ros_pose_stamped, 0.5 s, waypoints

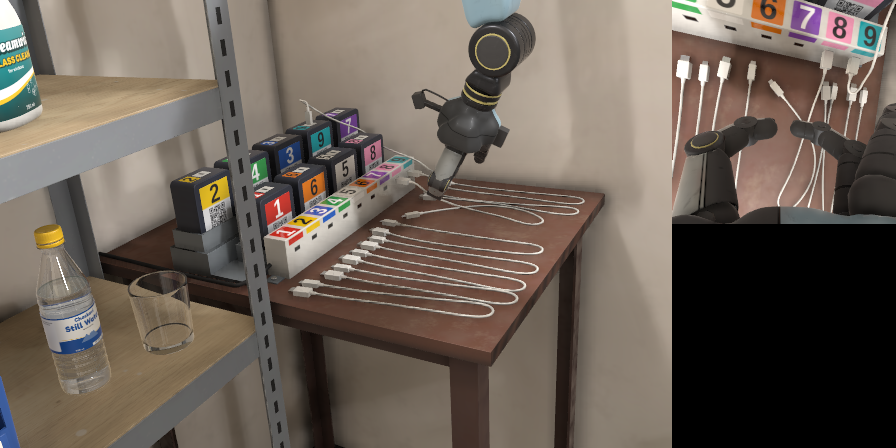R 565 -309 62, 42 -14 -90, -3 -99 14, 15, tips 0 -21 158, 30 125 157, 0 18 160, -30 125 157. Base. Camera 192 822 484, 43 -82 -37, -90 -43 -9
pose: {position: {x: 0.5645, y: -0.3087, z: 0.0617}, orientation: {x: 0.974, y: 0.003, z: 0.215, w: 0.074}}
gripper: {position: 0.0152}
thumb: {thumb_x: 0.0000, thumb_y: -0.0205, thumb_z: 0.1577}
index: {index_x: 0.0303, index_y: 0.1250, index_z: 0.1568}
middle: {middle_x: 0.0000, middle_y: 0.0180, middle_z: 0.1599}
ring: {ring_x: -0.0303, ring_y: 0.1247, ring_z: 0.1566}
base: {forward: 0.0000, left: 0.0000, turn_left: 0.000}

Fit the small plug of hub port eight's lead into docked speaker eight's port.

pose: {position: {x: 0.5663, y: -0.3079, z: 0.0497}, orientation: {x: 0.974, y: 0.002, z: 0.218, w: 0.069}}
gripper: {position: 0.0155}
thumb: {thumb_x: 0.0000, thumb_y: -0.0213, thumb_z: 0.1581}
index: {index_x: 0.0303, index_y: 0.1249, index_z: 0.1568}
middle: {middle_x: 0.0000, middle_y: 0.0184, middle_z: 0.1600}
ring: {ring_x: -0.0303, ring_y: 0.1244, ring_z: 0.1572}
base: {forward: 0.0007, left: 0.0000, turn_left: -0.001}
